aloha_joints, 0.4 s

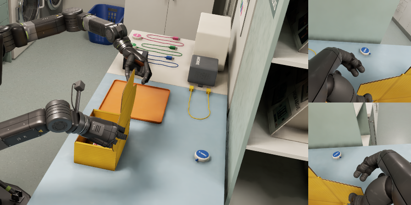R joints 90 42 -56 69 93 -60 41, 676 -201 1081, 5 74 -67, 100 -6 0, 30, tips 15 24 124, 23 69 125, 7 70 125, -10 40 66, -21 39 59. L joints 111 50 -93 86 94 -42 68, 649 169 1079, 15 -73 -67, -98 -21 1, 42, tips 15 -18 124, 23 -75 126, 6 -75 125, -10 -41 66, -21 -39 59. Torso joints 221. Base. Camera 967 -1233 1853, -14 84 -52, 96 23 12
[1.935, 0.868, -1.624, 1.500, 1.633, -0.726, 1.187, 0.44, 0.015, -0.018, 0.124, 0.023, -0.075, 0.126, 0.006, -0.075, 0.125, -0.010, -0.041, 0.066, -0.021, -0.039, 0.059, 1.568, 0.739, -0.986, 1.199, 1.621, -1.049, 0.713, 0.31, 0.015, 0.024, 0.124, 0.023, 0.069, 0.125, 0.007, 0.070, 0.125, -0.010, 0.040, 0.066, -0.021, 0.039, 0.059, 0.221, 0.000, 0.000, 0.000]

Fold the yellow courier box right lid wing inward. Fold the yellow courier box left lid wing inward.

[1.920, 0.769, -1.621, 1.405, 1.672, -0.717, 1.135, 0.44, 0.015, -0.018, 0.124, 0.023, -0.075, 0.126, 0.006, -0.075, 0.125, -0.010, -0.041, 0.065, -0.021, -0.039, 0.059, 1.561, 0.770, -0.969, 1.170, 1.626, -1.057, 0.688, 0.31, 0.015, 0.024, 0.125, 0.023, 0.069, 0.125, 0.007, 0.070, 0.125, -0.010, 0.040, 0.066, -0.021, 0.040, 0.059, 0.222, -0.010, 0.002, 0.038]
